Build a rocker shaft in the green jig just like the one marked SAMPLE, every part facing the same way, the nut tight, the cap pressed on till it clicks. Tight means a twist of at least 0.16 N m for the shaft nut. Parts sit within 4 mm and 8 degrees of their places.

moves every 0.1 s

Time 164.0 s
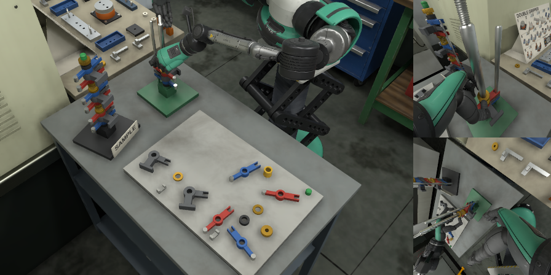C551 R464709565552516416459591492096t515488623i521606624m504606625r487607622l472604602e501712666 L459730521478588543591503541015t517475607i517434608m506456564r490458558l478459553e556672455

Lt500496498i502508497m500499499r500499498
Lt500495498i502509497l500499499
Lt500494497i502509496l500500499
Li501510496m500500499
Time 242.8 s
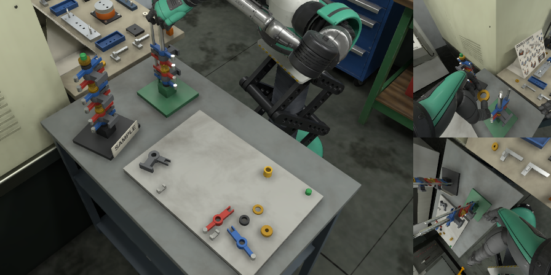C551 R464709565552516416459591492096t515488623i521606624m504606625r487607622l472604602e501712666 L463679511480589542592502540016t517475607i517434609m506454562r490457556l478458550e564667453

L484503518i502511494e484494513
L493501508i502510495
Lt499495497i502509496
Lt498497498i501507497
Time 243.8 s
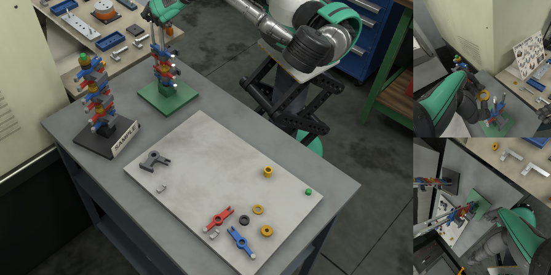C551 R464709565552516416459591492096t515488623i521606624m504606625r487607622l472604602e501712666 L460680514479588542591502541016t517475607i517434609m506454562r490457556l478458550e560665456

L498500515498501500500t499498498i501506497m500501501l501501501
L497500518498500501500r500500501
L498500517498500501500m500501502
L499505510l500500501
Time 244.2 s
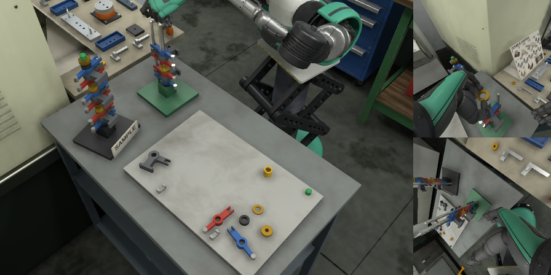C551 R464709565552516416459591492096t515488623i521606624m504606625r487607622l472604602e501712666 L459680520479589540592504540016t517475607i517433609m506455563r490457557l478459551e557664459

L500510503
L500516499
L501519499r500501501
L501519500m500500501e502504496
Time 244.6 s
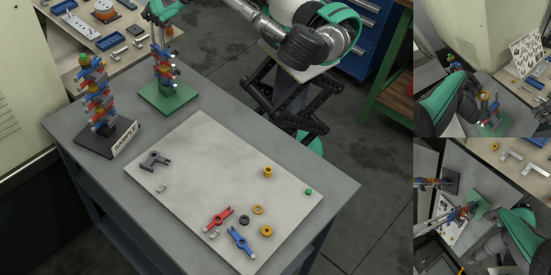C551 R464709565552516416459591492096t515488623i521606624m504606625r487607622l472604602e501712666 L459686521479589540592504540015t517475607i517433609m506456564r490457557l478458552e556666458

L500518501
L500522500
L501531500
L500539499
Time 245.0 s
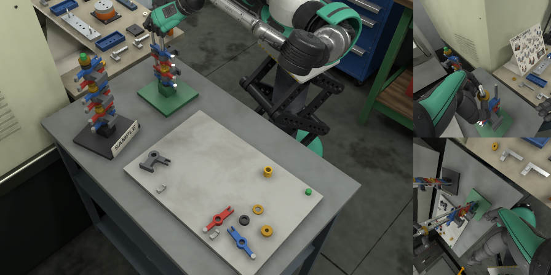C551 R464709565552516416459591492096t515488623i521606624m504606625r487607622l472604602e501712666 L459696521479589540592504540015t517475607i517434609m506456565r490458558l478458552e557669456

L500542500e500512494
L500537500
L501528500
L501520500
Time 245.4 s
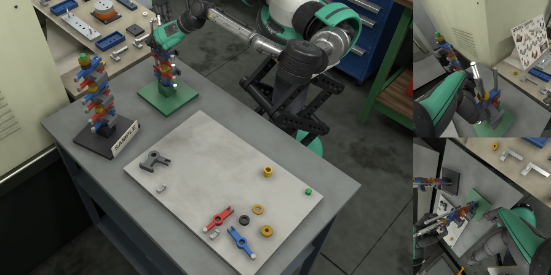C551 R464709565552516416459591492096t515488623i521606624m504606625r487607622l472604602e501712666 L459712521479589540592504540015t517475607i517434609m506456565r490458558l478458552e556674454

L501513500
L500507500
hold
hold
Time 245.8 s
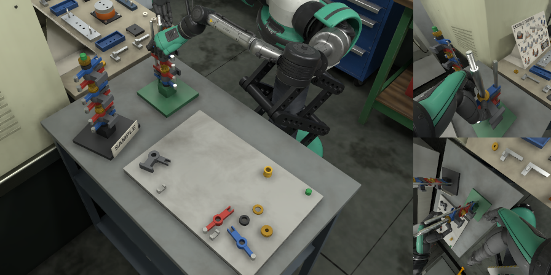C551 R464709565552516416459591492096t515488623i521606624m504606625r487607622l472604602e501712666 L459715521479589540592504540015t517475607i517434608m506456565r490458558l478458552e556675454

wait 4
Lt500499499i501503499
Lt500499500i500501500
Lt500501500i500499500
Lt500502500i500498500
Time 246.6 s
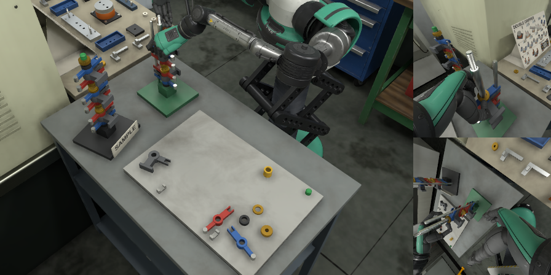C551 R464709565552516416459591492096t515488623i521606624m504606625r487607622l472604602e501712666 L459715521479589540592504540016t517475607i517433608m506456565r490458558l478458552e556675454

Lt500503500i500497500
Lt499504500i499494500m500500501r500500501l500501501
Lt499506500i499493499m500501505r500502503l500502504
Lt499504500m500500506r500503504l500500503
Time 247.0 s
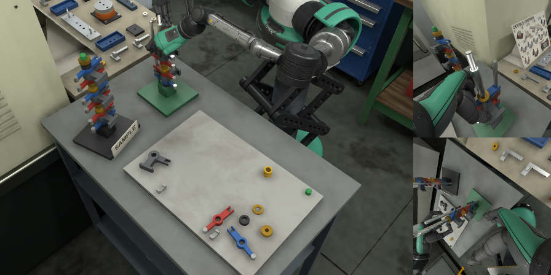C551 R464709565552516416459591492096t515488623i521606624m504606625r487607622l472604602e501712666 L459715521479589540592504540022t517479607i517429608m506456566r490458558l478459553e556675454

Lm500500506r500502504l500500503
Lm500500504l500500503
Lr500500502l500500502
Lm500500502r500500502l501500502
Lm500500501
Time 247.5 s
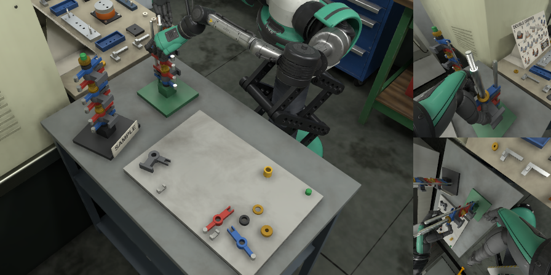C551 R464709565552516416459591492096t515488623i521606624m504606625r487607622l472604602e501712666 L459715521479589540592504540027t516482607i516425608m506456574r490461564l478460558e556675454

Lr500499502l501501502
L502494498l500501501
L504485493
L509479484
L515479473
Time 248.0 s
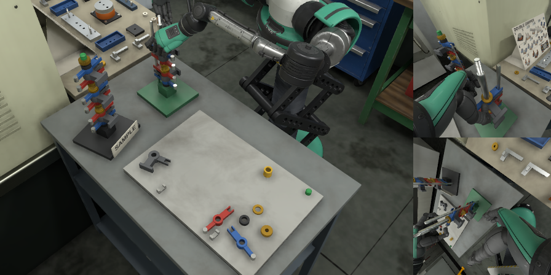C551 R464709565552516416459591492096t515488623i521606624m504606625r487607622l472604602e501712666 L461710518479589539592504540027t516482607i516425608m506456574r490460566l478461559e559674452

L521485464e532500482
L527494459e540504479
L531504459500501499500e545510478
L535515461500502499500
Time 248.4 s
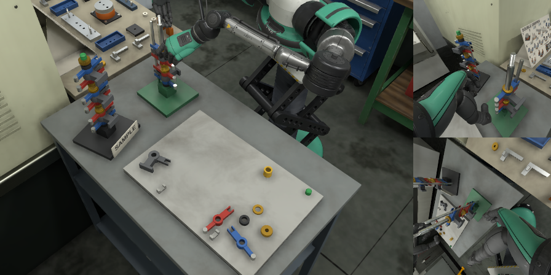C551 R464709565552516416459591492096t515488623i521606624m504606625r487607622l472604602e501712666 L471707502479589540592504539027t516482607i516425608m506456574r490460566l478461559e575676444

L536521463501502499500
L537522463501502499500
L537522463
L537522464500502499500
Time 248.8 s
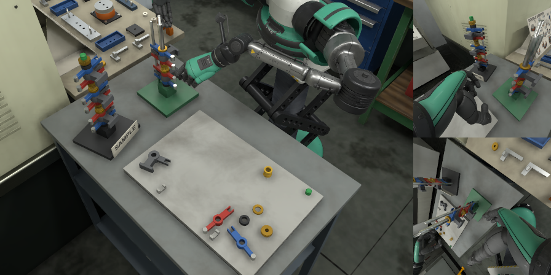C551 R464709565552516416459591492096t515488623i521606624m504606625r487607622l472604602e501712666 L487716487480589541593503537027t516482607i516425608m506456574r490460566l478461559e595686438

L537523465500502499500
L537523464501502499500
L537522464501502499500
L537521464500502499500
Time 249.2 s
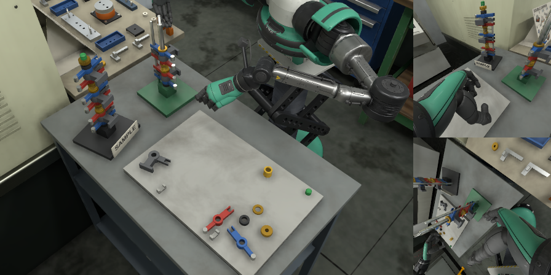C551 R464709565552516416459591492096t515488623i521606624m504606625r487607622l472604602e501712666 L502726471482589542594503535027t516482607i516425608m506456574r490460566l478461559e617694440

L537522464500502499500
L537522464501502499500
L537522464501502499500
Re500500500 L537522463500502499500e530511518
